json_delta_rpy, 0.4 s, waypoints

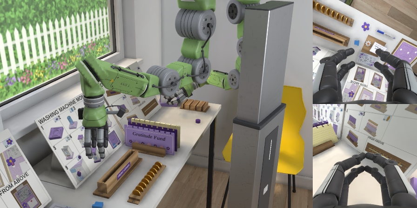R 444 -132 103, 48 78 -41, 85 -53 0, 0, tips 19 -5 146, 18 8 146, -18 5 146, -18 -8 146. L 133 664 266, 1 0 -100, -60 80 -1, 48, tips 19 32 147, 18 -32 147, -18 -32 147, -18 32 147. Base. Camera -612 1321 812, 57 -73 -38, -79 -61 -1

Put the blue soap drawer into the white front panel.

{"right": {"position": {"x": 0.4, "y": -0.8, "z": -0.4}, "rotation": {"roll": 0.1, "pitch": 0.0, "yaw": 0.0}, "thumb": {"thumb_x": 0.0, "thumb_y": 2.3, "thumb_z": -1.0}, "index": {"index_x": 0.0, "index_y": -3.2, "index_z": -1.9}, "middle": {"middle_x": 0.0, "middle_y": -4.2, "middle_z": -0.9}, "ring": {"ring_x": 0.0, "ring_y": 3.3, "ring_z": -1.4}}, "left": {"position": {"x": 8.9, "y": -0.4, "z": -46.7}, "rotation": {"roll": 0.2, "pitch": -0.1, "yaw": -20.4}, "thumb": {"thumb_x": 0.0, "thumb_y": -0.2, "thumb_z": 0.7}, "index": {"index_x": 0.0, "index_y": 0.0, "index_z": 0.1}, "middle": {"middle_x": 0.0, "middle_y": -0.3, "middle_z": 0.1}, "ring": {"ring_x": 0.0, "ring_y": 0.0, "ring_z": 0.1}}, "base": {"forward": -0.1, "left": 0.2, "turn_left": 0.1}}
